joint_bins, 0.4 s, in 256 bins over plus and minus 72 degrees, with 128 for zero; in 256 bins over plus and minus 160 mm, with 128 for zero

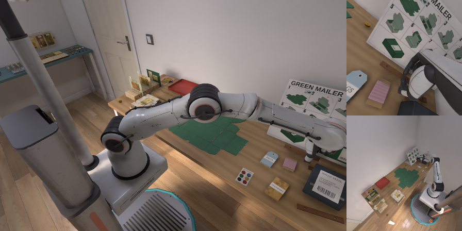R joints 56 60 53 26 60 -94, 606 -577 32, 3 0 -100, 100 -1 3, 4, tips 24 47 155, 25 82 157, 9 62 90, -14 59 81, -31 59 73. Torso joints 477. Base. Camera -173 -557 749, 55 58 -60, 67 -74 -10

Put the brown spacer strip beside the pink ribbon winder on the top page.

127 125 130 122 135 135 0 128 128 128 128 128 128 128 129 127 128 129 128 128 128 128 128 128 128 128
